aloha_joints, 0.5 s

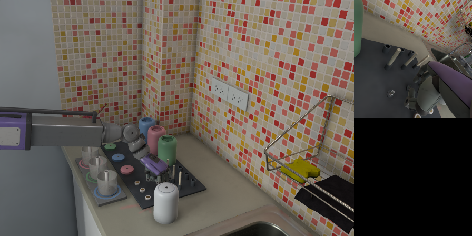R joints 27 81 201 -27 -53 48, 711 -398 23, 0 0 -100, 44 -90 0, 5, tips 17 31 104, 18 65 105, 7 37 86, -8 31 79, -18 33 70. Torso joints 656. Base. Camera -36 -1105 746, 70 59 -40, 66 -75 5
[0.470, 1.406, 0.201, -0.474, -0.923, 0.845, 0.06, 0.017, 0.031, 0.104, 0.018, 0.065, 0.105, 0.007, 0.037, 0.086, -0.008, 0.031, 0.079, -0.018, 0.033, 0.070, 0.656, 0.000, 0.000, 0.000]

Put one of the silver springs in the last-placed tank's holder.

[0.470, 1.387, 0.203, -0.481, -0.905, 0.856, 0.00, 0.017, 0.035, 0.105, 0.019, 0.056, 0.104, 0.007, 0.037, 0.087, -0.008, 0.031, 0.077, -0.017, 0.032, 0.070, 0.656, 0.000, 0.000, 0.000]
